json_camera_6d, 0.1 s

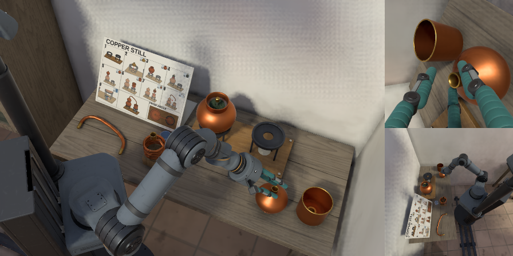R 300 213 1427, 73 45 51, -41 89 -19, 43. Base. Camera 2121, 1 -59 -80
{"arm": {"position": [0.300, 0.213, 1.427], "rotation": [0.541, 0.066, -0.838, -0.410, 0.891, -0.195], "gripper": 0.043}, "base": [0.000, 0.000, 0.000]}

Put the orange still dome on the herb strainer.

{"arm": {"position": [0.300, 0.213, 1.427], "rotation": [0.542, 0.066, -0.838, -0.410, 0.891, -0.195], "gripper": 0.020}, "base": [0.000, 0.000, 0.000]}
